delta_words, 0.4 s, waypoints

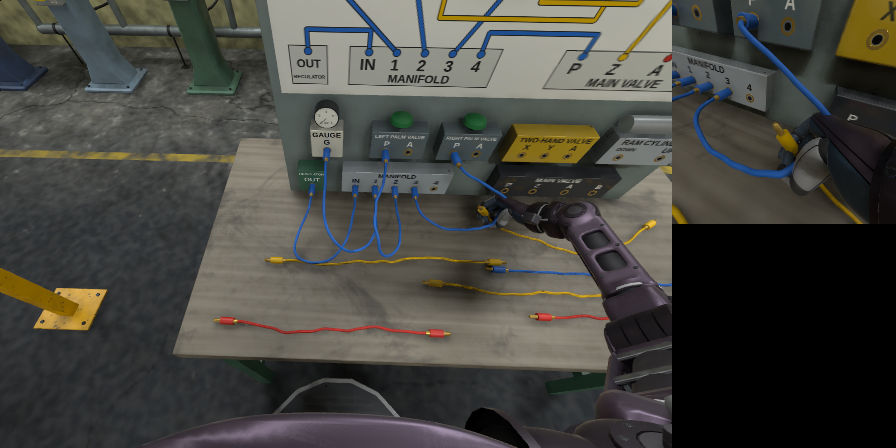R 351 593 410, -53 85 2, -1 -3 100, 0, tips 13 38 84, 16 42 92, 6 38 52, -8 36 47, -18 35 42. Base. Head 2 56. Camera 1446, 0 83 56, 100 0 0

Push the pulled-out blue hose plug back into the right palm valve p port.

R left 4 down 30 near 5 tipaway 1 cw 4 tipleft 2t505515494i506478477m500499501r500500500l501499501 B500500500
